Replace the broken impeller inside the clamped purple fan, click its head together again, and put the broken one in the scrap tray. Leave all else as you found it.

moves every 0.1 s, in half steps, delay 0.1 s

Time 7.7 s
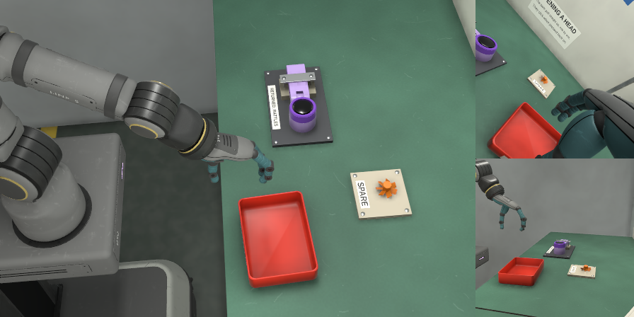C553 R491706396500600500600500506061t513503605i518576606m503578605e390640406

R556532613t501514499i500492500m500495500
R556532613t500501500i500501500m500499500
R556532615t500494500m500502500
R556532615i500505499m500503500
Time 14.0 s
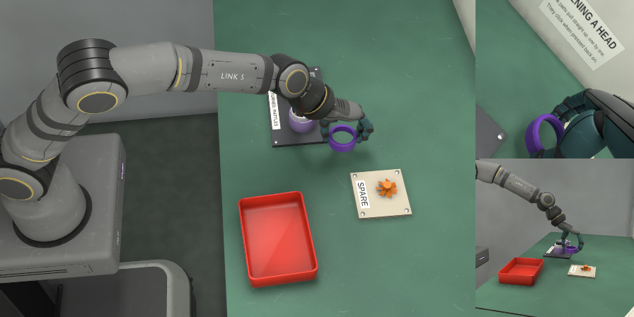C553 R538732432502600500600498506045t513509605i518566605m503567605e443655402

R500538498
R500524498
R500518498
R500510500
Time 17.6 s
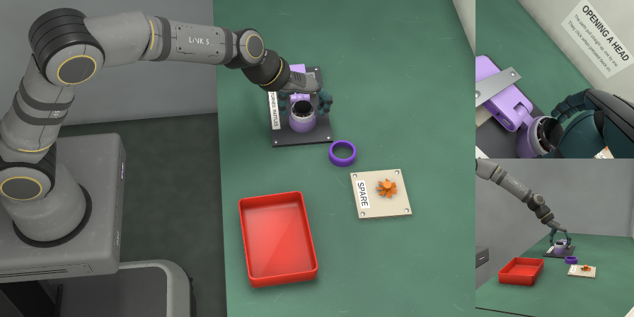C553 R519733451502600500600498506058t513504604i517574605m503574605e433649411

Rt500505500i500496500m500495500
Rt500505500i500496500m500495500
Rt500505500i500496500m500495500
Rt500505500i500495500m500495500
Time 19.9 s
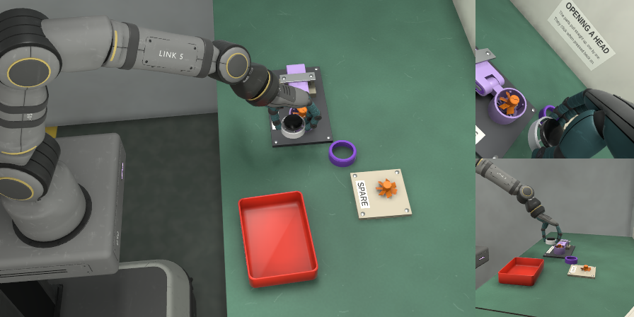C553 R513725433503600500600497506038t513513605i518564605m503564605e421643405

R494568482
R497552493
R500538498e521510505
R500524500
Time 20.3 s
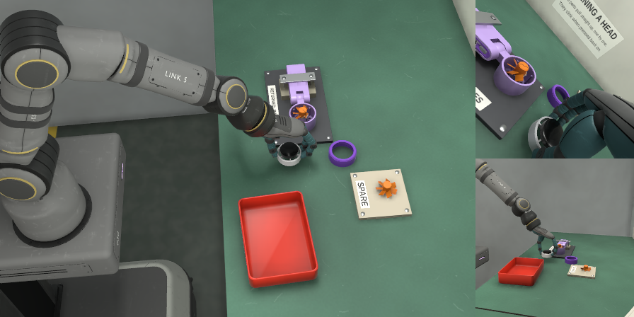C553 R512738429502600500600498506038t513513605i518564605m503564605e425644406

R500516498
hold
hold
hold
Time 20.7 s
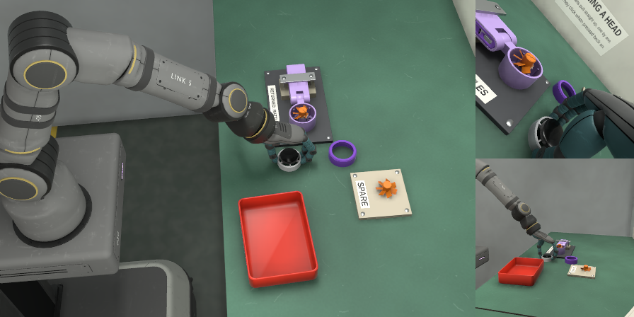C553 R512741429502600500600498506038t513513605i518564605m503564605e427645406

R500500500
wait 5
R502500500
hold
hold
hold
R500502500t502521495i499487497m500492498
Rt501507499i500495499m500497499
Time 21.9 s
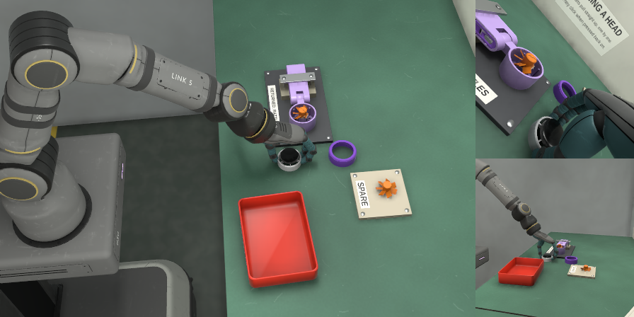C553 R512741429502600500600498506038t513513604i518564605m503564605e427645406

Rt500499500i500501500m500501500
R500500498t500499500i500501500m500501500
Rt500499500i500502500m500502500
R500496498t500499500i500502500m500503500
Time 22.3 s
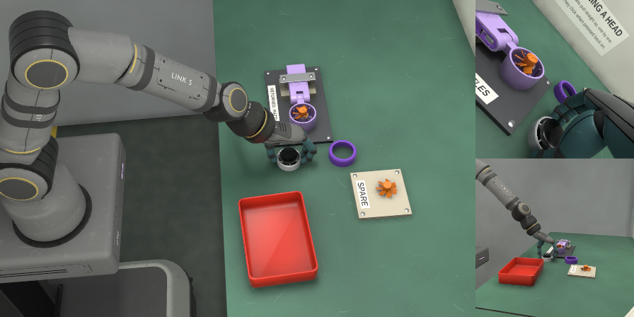C553 R512741429502600500600498506043t513510604i518566605m503566605e427645406

R500484498t500494500i500506500m500506500
R500468500500498500500t500493500i500507500m500507500
R502448500500490500500t500496500i500504500m500504500
R503434503500482500500
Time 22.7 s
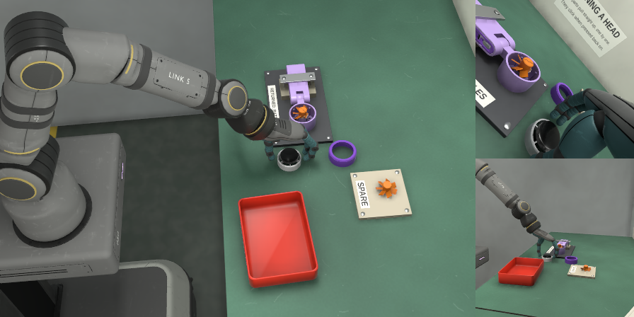C553 R512738429502600500600498507054t513505604i518572605m503572605e426645405

R507424516500472500500t500501500
R513424534500466500500
R520440556500462500500t500501500
R526460574500462500500t500501500
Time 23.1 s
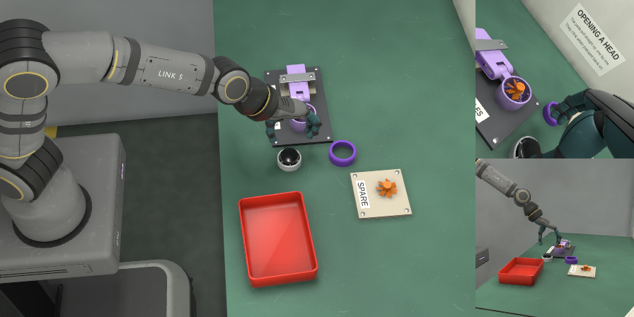C553 R514724434502600500597498526054t513506604i518572605m503572605e423643399

R529480580502464500500
R527492578502466500500
R523498563500472500500
R518500547500480500500
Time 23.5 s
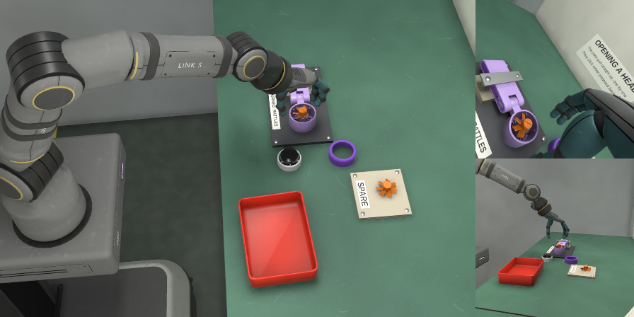C553 R518722446502600501590498543053t513506604i518572605m503572605e429646398

R510500527500488500500
hold
hold
hold
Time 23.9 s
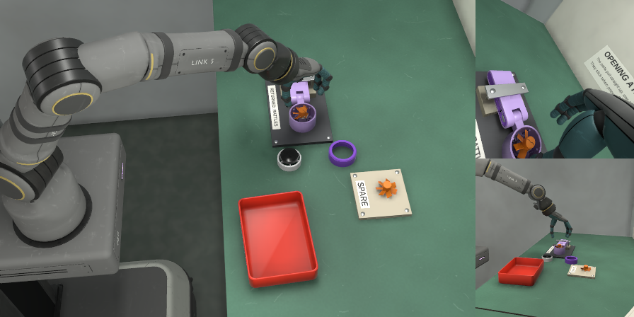C553 R520722451502600501587498550053t513506604i518572605m503572605e434649397

hold
R500506500t500506500i500494500m500494500
R500512500t500511500i500489500m500489500
R500520500t500512500i500488500m500488500
R500526498t500511500i500490500m500490500
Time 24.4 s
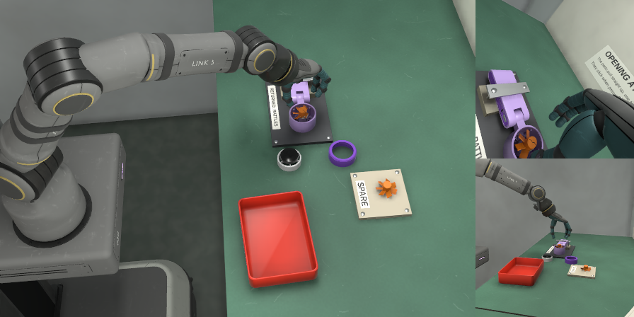C553 R520723451502600501587498550039t513513605i518565605m503565605e434649398

R500528498t500508499i500494499m500497499
R500528498t500499500i500498500m500498500
R500524498t500501500i500499500m500498500
R500522500t501510497i500493498m501496499
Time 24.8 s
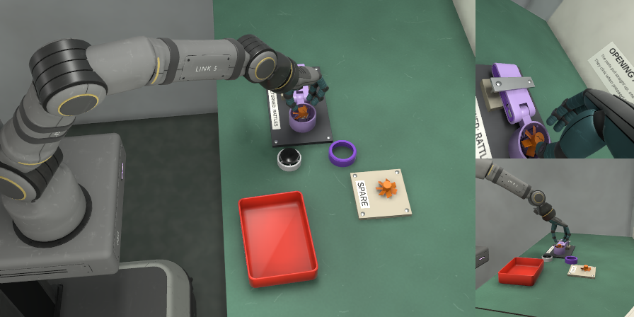C553 R520728451502600501587498549026t513520604i518558605m503559605e436650398

R500518500t500501500i500499500m500498500
R500514498t500506499i500496499m500498499
R500510498t501512497i500492498m500495499
R500508498t500497501i500502501m500501501
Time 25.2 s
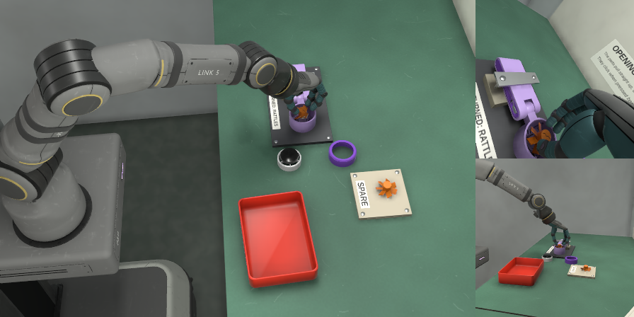C553 R520731451502600501587498549017t513525603i518554604m503556604e437651398

R500506500m500502501
Rt499492502i500507502
hold
Rt500499500i500501500
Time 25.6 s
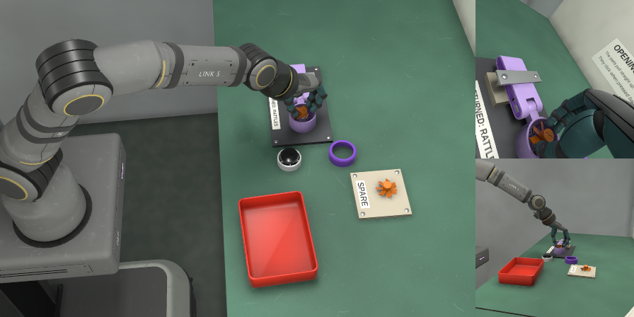C553 R520732451502600501587498550023t513521605i518557606m503557605e437651399

hold
Rt500505500i500496500m500497500
R500502498t500506500i500494500m500495500
R500504498i500494500m500495500
R500504498t500505500i500493500m500495500
Rt500501500i500494500m500495500
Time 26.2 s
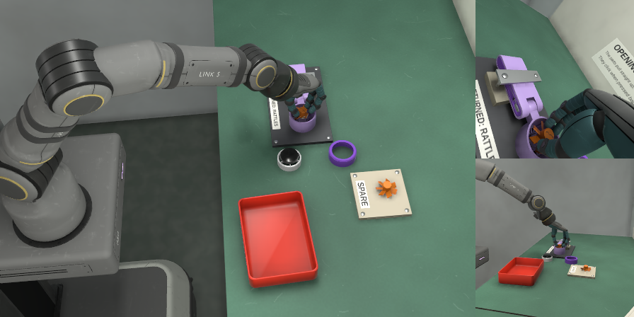C553 R520733451502600501587498550015t513525605i518552606m503553605e437651399

Ri500498500m500495500
Rt500503499i500496499m500499500
R500504498t501512497i499492497m500498499
Rt500510497i499493498m500499499
hold
Rt500510497i500493497m500498499
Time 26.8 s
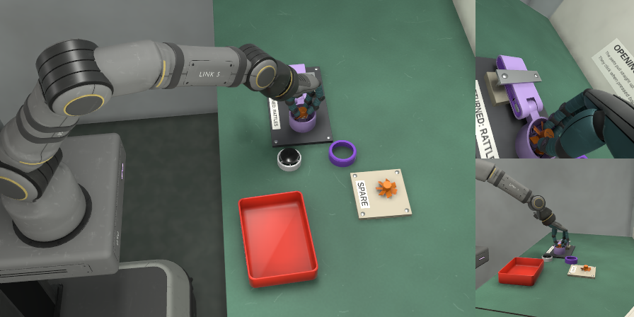C553 R520733451502600501587498550010t513526605i517549606m503549605e438651399

R501498496t501511497i500492497
R501492496t501512497i500491497
R500482498t501513496m500497499
R500472498t501514495i499489496
R502458498t501515495i498488495m501495497
